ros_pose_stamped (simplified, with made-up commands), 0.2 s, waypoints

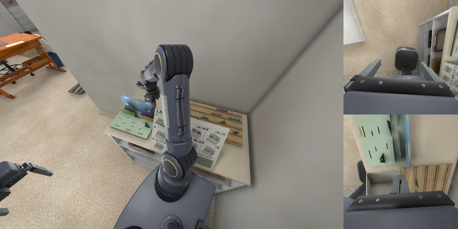R 396 -452 1018, -1 0 -100, 21 -98 0, 2. L 420 150 1153, 0 0 -100, 0 -100 0, 110. Base. Head -58 52. Camera 12 -65 1589, 33 -52 -79, -85 -53 0
right_pose: {position: {x: 0.3962, y: -0.4517, z: 1.0184}, orientation: {x: -0.994, y: -0.106, z: 0.003, w: 0.001}}
right_gripper: {position: 0.0024}
left_pose: {position: {x: 0.4202, y: 0.1499, z: 1.1527}, orientation: {x: -1.000, y: 0.000, z: 0.001, w: 0.001}}
left_gripper: {position: 0.1100}
base: {forward: 0.0000, left: 0.0000, turn_left: 0.000}
head: {pan: -1.010, tilt: 0.901}

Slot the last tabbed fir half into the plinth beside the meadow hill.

right_pose: {position: {x: 0.4808, y: -0.3985, z: 1.0084}, orientation: {x: -0.994, y: -0.107, z: 0.001, w: 0.000}}
right_gripper: {position: 0.0004}
left_pose: {position: {x: 0.4201, y: 0.1501, z: 1.1528}, orientation: {x: -1.000, y: 0.000, z: 0.001, w: 0.001}}
base: {forward: 0.0000, left: -0.0002, turn_left: 0.001}
head: {pan: -1.005, tilt: 0.901}
